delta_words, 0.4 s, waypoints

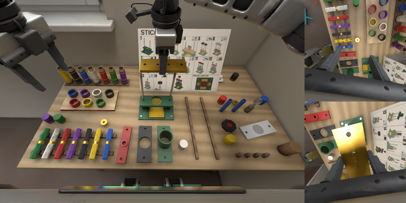R 32 261 332, 1 100 0, 1 0 100, 58. L -261 224 238, 0 100 0, 34 1 94, 69. Base. Head 0 55. Camera 534, 0 82 57, 100 0 0

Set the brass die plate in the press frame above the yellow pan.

R left 18 down 14 near 4 tipaway 0 close 18 L right 0 B499500500
